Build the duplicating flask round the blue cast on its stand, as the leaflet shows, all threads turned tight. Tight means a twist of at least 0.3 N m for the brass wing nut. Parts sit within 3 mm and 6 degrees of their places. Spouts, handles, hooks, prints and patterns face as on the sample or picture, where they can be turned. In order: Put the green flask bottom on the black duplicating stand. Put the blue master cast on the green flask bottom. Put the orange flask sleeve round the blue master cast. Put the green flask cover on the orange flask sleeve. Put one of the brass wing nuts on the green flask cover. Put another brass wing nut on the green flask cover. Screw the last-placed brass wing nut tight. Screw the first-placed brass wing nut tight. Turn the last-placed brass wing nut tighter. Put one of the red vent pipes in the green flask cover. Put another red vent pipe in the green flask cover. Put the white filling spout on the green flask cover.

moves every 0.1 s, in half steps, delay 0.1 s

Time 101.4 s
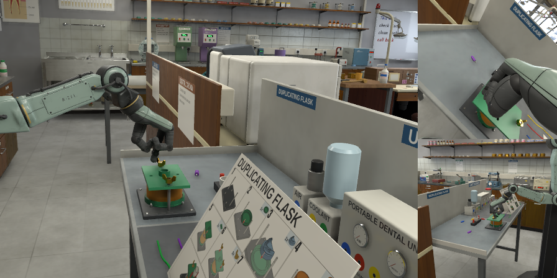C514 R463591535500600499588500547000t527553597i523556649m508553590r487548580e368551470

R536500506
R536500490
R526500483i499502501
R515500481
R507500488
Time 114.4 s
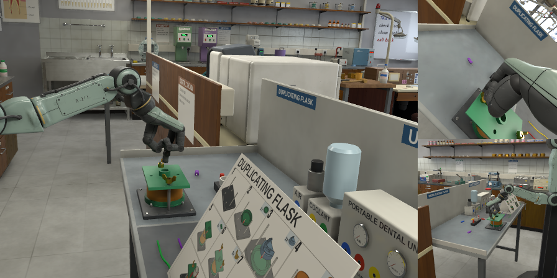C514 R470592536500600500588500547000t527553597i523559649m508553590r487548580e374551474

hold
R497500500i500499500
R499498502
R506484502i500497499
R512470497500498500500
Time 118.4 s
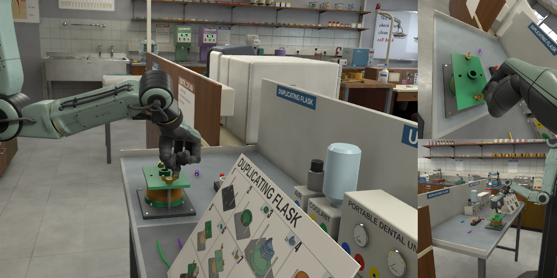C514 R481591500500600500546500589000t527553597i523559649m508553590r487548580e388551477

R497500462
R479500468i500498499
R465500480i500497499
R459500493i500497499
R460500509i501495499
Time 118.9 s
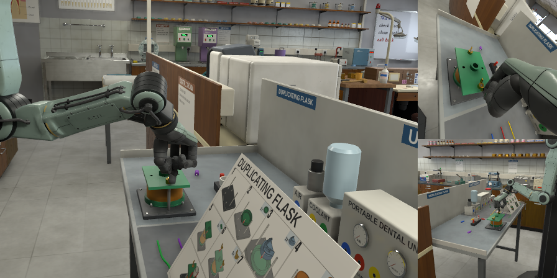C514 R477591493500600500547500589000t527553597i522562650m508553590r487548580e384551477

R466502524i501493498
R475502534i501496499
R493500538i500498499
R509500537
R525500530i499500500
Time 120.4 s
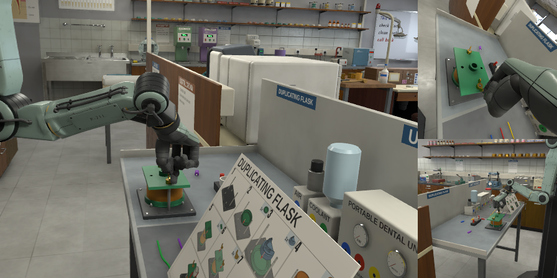C514 R478591493500600500546500589000t527553597i523560650m508553590r487548580e385551477

R477500507
R487500507i500497499
Ri500496499
Ri501496499
Ri500498499
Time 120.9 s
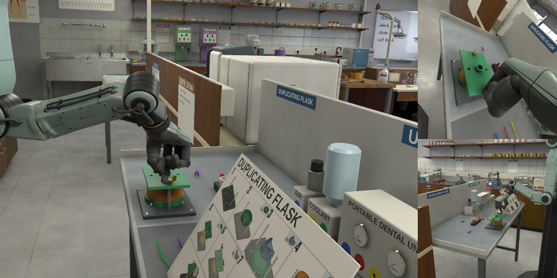C514 R474591494500600500546500589000t527553597i523557649m508553590r487548580e382552478

hold
Ri500501500
R495500506i500499500
R483500518i500500501
R482500529
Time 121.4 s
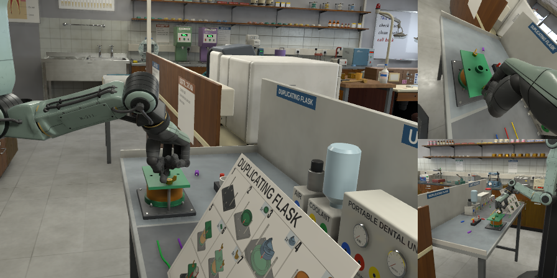C514 R474591495500600500546500589000t527553597i524555648m508553590r487548580e381552478

R490500538i499503501
R507502536i499503501
R526502528i499504501
R539500516
R541500500
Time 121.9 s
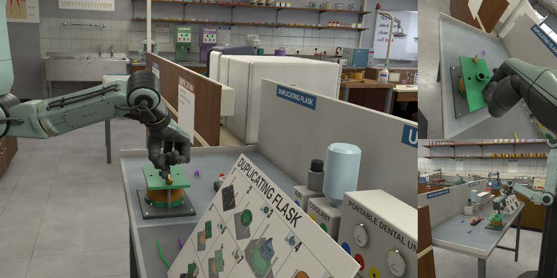C514 R476592503500600500546500589000t527553597i523556649m508553590r487548580e383551478

R538500484i499504501
R530500472
R516500464i499504501
R501500460
R485500465
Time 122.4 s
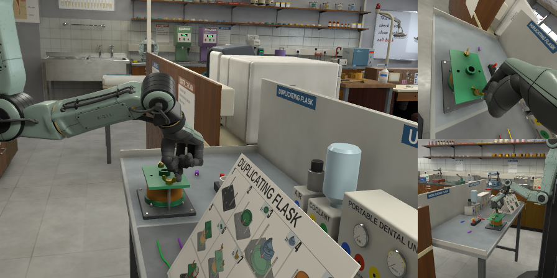C514 R483592497500600500546500589000t527553597i523559649m508553590r487548580e389551477

R469500475
R460500489
R458500505
R464500517
R474502530
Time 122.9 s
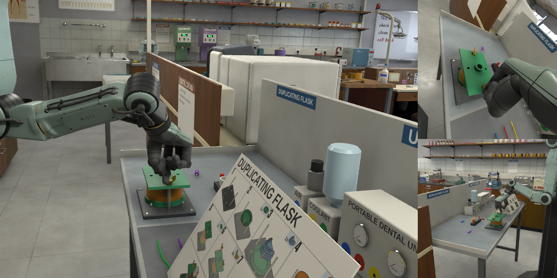C514 R474592494500600500547500588000t527553597i523558649m508553590r487548580e382552477

R489502537
R503500541
R519500533
R533500523
R539500508
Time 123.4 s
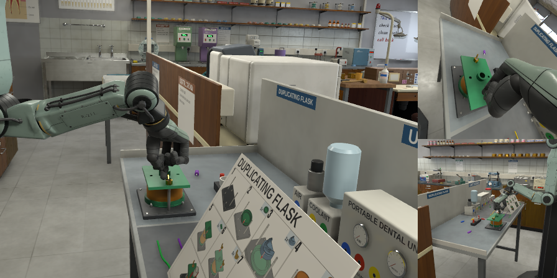C514 R474592502500600500546500589000t527553597i523557649m508553590r487548580e380552478

R542500492
R534500476i499505501
R525500466
R508500461
R491500463i499504501
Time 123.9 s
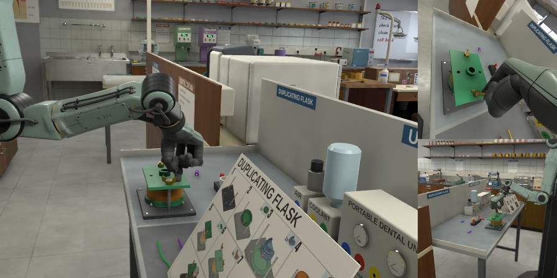C514 R483592497500600500546500589000t527553597i523559649m508553590r487548580e389551477

R475500470
R464500481
R460500496i500501500
R460502512
R469502524
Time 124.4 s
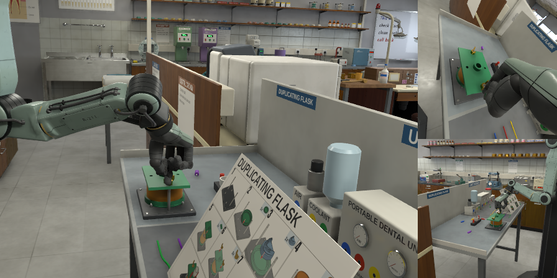C514 R474592494500600500547500588000t527553597i523558649m508553590r487548580e381552478

R480502535i500502501
R494500539
R511500537
R528500530i499503501
R539500516i499503501
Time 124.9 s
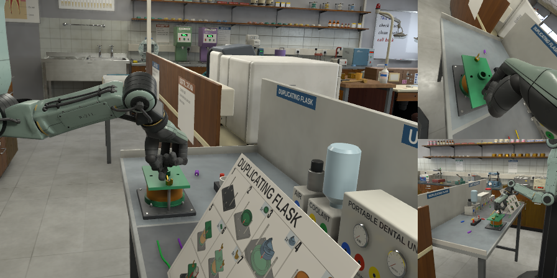C514 R474592502500600500546500589000t527553597i524556648m508553590r487548580e381552478

R537500501i499504501
R532498492i499506502
R524498489i498508502
R520498491
Ri498508502
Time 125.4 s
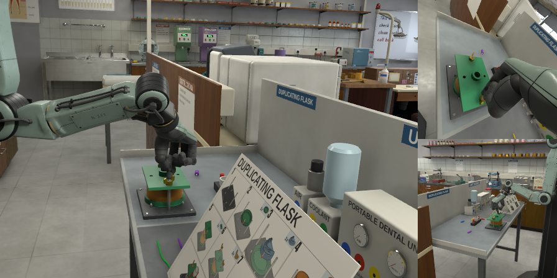C514 R478592502499600500546500589000t527552597i524554648m508553590r487548580e386551478

hold
hold
hold
R517498491500516497500i498509502
R520498488500530497500
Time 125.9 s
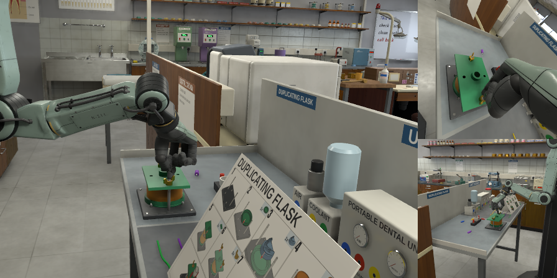C514 R478592502499600501550500587000t527552597i524555648m508553590r487548580e384551478

R521496486500536497500i498509503
R521498483498536496500i498510503
R519498482498536496500
R519498482498536499500i498511503
R519498479498536499500
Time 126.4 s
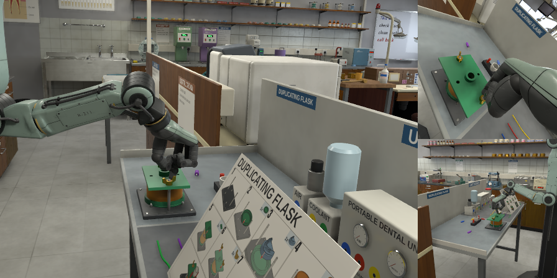C514 R479592501498600501575501566000t527553597i524557649m508553590r487548580e377551478

R517498478498534496500
R519498479498522496500i497510502
Ri497510502
R518498481
hold
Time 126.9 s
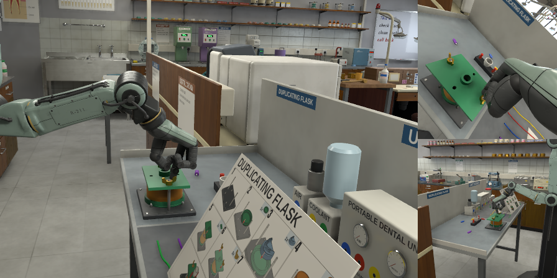C514 R479592501499600501585501553000t527553597i524556649m508553590r487548580e373551478

R516498480497506498500
R517498478497518498500i496512503
R517498475497528498500
R517498472498534496500
R515498471498536496500
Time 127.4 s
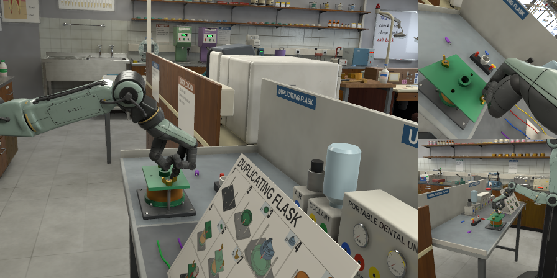C514 R479592501498600501591501541000t527553597i523557649m508553590r487548580e371551478

R512498469497536498500i496512502
R511498467496534499500
R511498467494522498500i496512502
hold
R509498469497504498500i496513503
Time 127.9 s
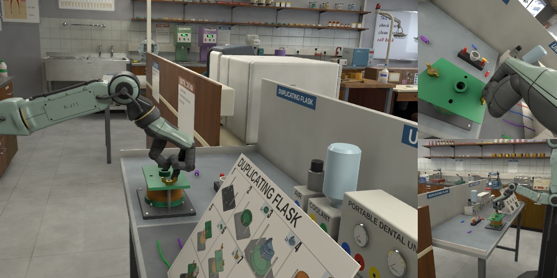C514 R480592500499600501599500517000t527553597i523556649m508553590r487548580e368551476

Ri496514503
R508496473i496515503
R507496488
R506492505i496515503
R504476514497498500500i496516503
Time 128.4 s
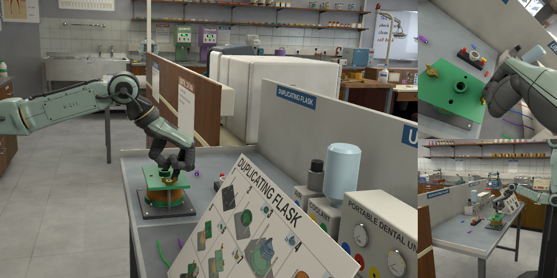C514 R480592501500600501599500516000t527553597i523560650m508553590r487548580e368551476

R501464518497492500500i496513502
R495474529498480499500i499500500
R488492534500468500500i501493498
R487500533502462501500i501491498
R489502530502462501500i501493498
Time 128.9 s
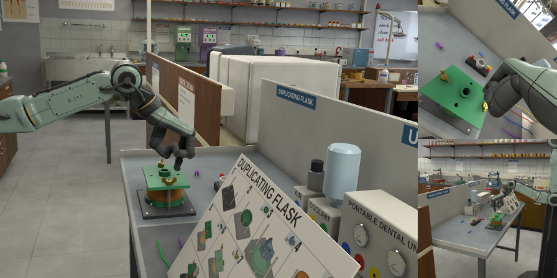C514 R479587507500600499594500534000t527553597i522562650m508553590r487548580e370551476

R489502530500464500500
R491500531500464500500
R489500533502464501500
R489500533502464501500
R489502530502464501500
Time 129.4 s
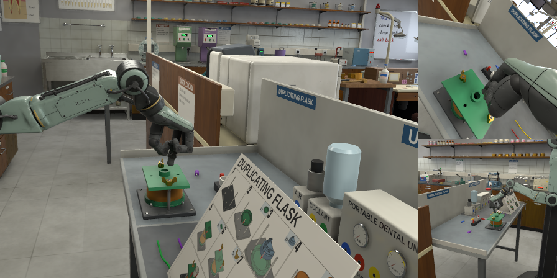C514 R476587516500600499577500564000t527553597i523558649m508553590r487548580e374551477

R489502530502464501500
R489500533500464500500
R489500533500464500500
R489502530502466501500
R490508525502472501500
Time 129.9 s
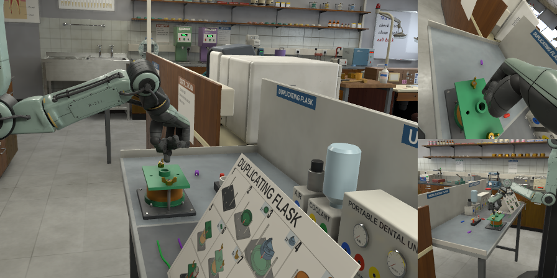C514 R472587526500600499547500588000t527553597i523558649m508553590r487548580e381552478

R495520516502482501500
R498528506
R500520500
hold
hold
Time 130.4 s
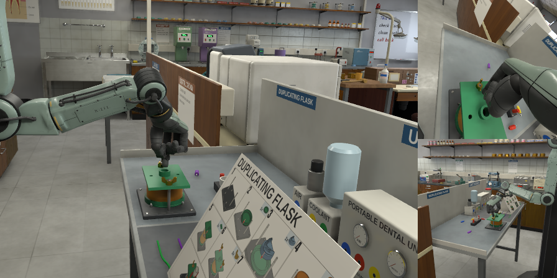C514 R472592528500600500540500592000t527553597i523558649m508553590r487548580e382551479

R487498497501512498500
R477496497500524497500
R473496499498528499500
R476498504500528500500
R474500510502528501500i501496499
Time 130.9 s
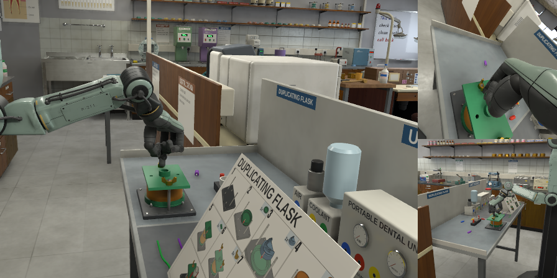C514 R469591527501600499555500583000t527553597i522562650m508553590r487548580e375551477

R472500516502528501500i501494498
R470500522502528501500
R472500526502524501500i501493498
R477500525502514501500i501495498
Ri502491497
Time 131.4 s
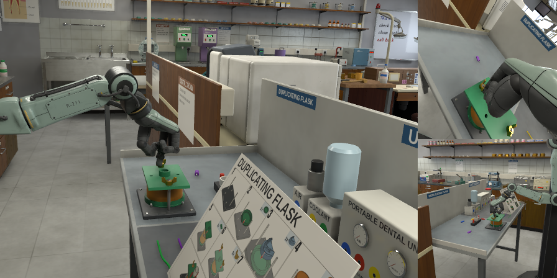C514 R466591528502600499576499565000t527553597i522562650m508553590r487548580e367551472

R481500523i501494498
Ri502489496
Ri501493498
Ri501492497
R483500522500506503500i501492497
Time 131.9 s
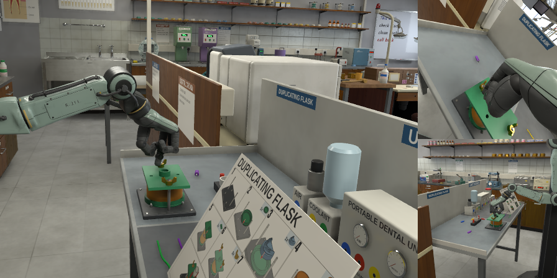C514 R466591528502600500576499565000t527553597i523558649m508553590r487548580e367551472

R484502520500520503500i501493497
R481500521502528501500i501492497
R481500523502530501500
R483502525503528502500
R483502528502528501500i501492497
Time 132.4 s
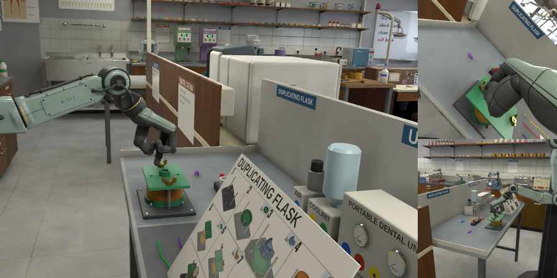C514 R465591528501600499589500547000t527553597i523559649m508553590r487548580e366550470

R485502529502520501500
R486502527i502491497
hold
Ri502490496
hold
R488502528502508501500i502489496
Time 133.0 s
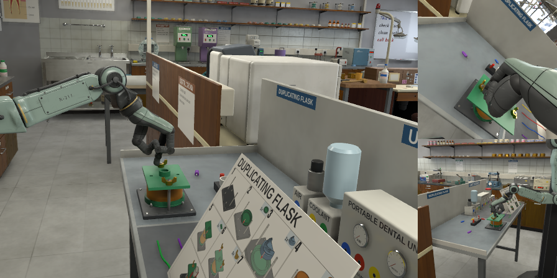C514 R464591528501600499594500535000t527553597i523560650m508553590r487548580e366550469

R488502531502520501500
R488502534503524500500
R490502538504526501500i502488495
R491502537502518501500i502488495
R493502535502506501500
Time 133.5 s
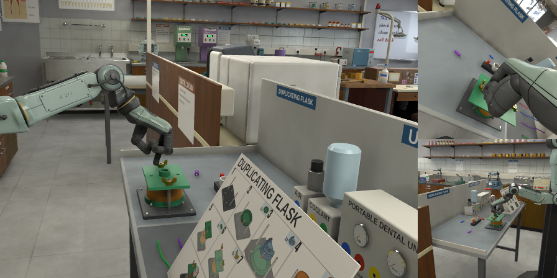C514 R464591529500600499599500515000t527553597i523560650m508553590r487548580e369551469

Ri502489496
Ri502490496
Ri502489496
R499502524i503486495
R504500508i503483493
R506492499i503486494
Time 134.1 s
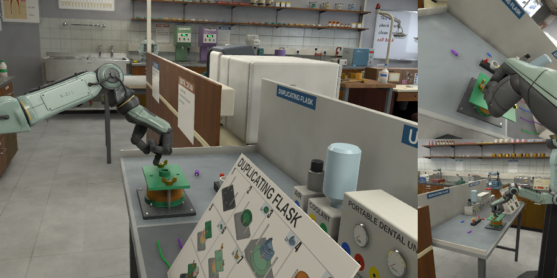C514 R464591529500600499599500513000t527553597i523559649m508553590r487548580e368551469

R505480491i502487495
R503468490
R502466491i500499500
R502478497i499503501
Ri499504501
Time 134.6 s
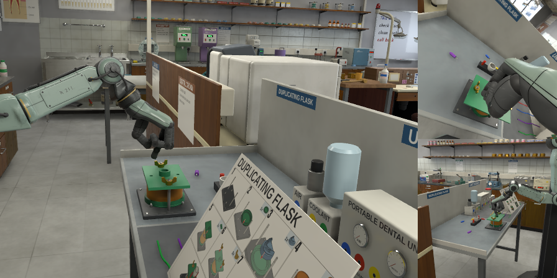C514 R465585527500600500599500514000t527552597i524553647m508553590r487548580e368551470

hold
Ri500502501
hold
R497498500t500501504i499507502
Rt499497525i497526506
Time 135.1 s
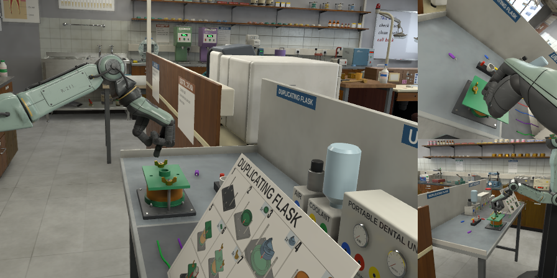C514 R465585527500600499599500514000t527552597i524557649m508553590r487548580e369551470

Rt495474547i496542505
Rt493446547i497554501
Rt494442527i499545496
Rt497458505i500529494
Rt499481497
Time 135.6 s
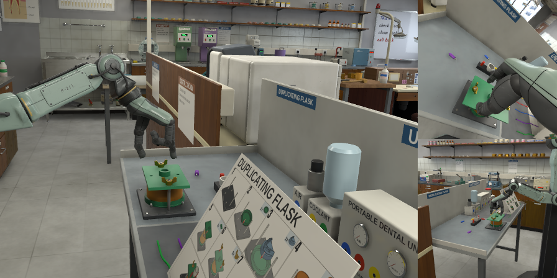C514 R465585527500600499599500514057t521506651i520612652m508553590r487548580e369551470

hold
hold
hold
R514498508495494496500t500501500i500492502
R529494518492486491500t500504501i500489502
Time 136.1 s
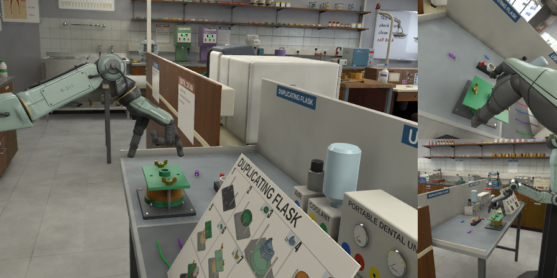C514 R466584528501600498599499516081t520488648i520624649m508553590r487548580e370551471

R541490525486480489500t500508501i500487501
R549490531483476486500t500510501i500489500
R552492534481474485500t500511500i500489500
R552494531481474485500t500511500i500489500
R551496533480476487500t500511500i500489500
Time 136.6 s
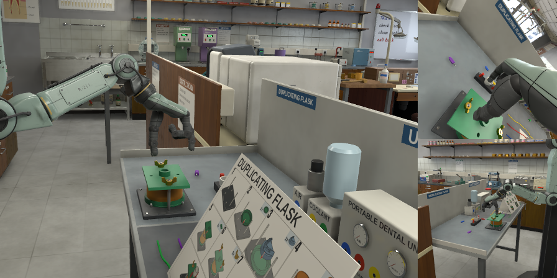C514 R479582534514598485593492536060t520500649i520606650m508553590r487548580e377552476

R551498533480476487500t500511500i500489500
R551506533479476488500t500511500i500489500
R552514531479476488500t500510500i500489500
R552524531479476488500t499510500i500489500
R552534531477476490500t499510500i500489500
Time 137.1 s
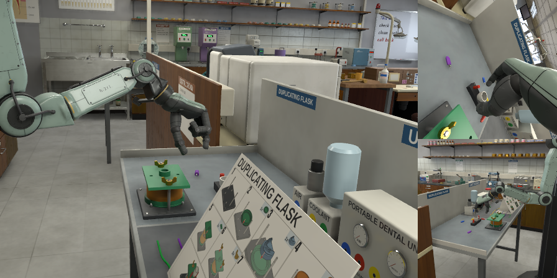C514 R494584543530591470581492558035t520517649i520588650m508553590r487548580e388551485

R548544530479478491500t500510500i500495500
R543546526481480492500t500510500i500495500
R532540521485486493500t500502500i500499500
R520528513491490495500t501502499i501493499m500500499r500500499
R508514506t500501500i500499500m499500500r499500500
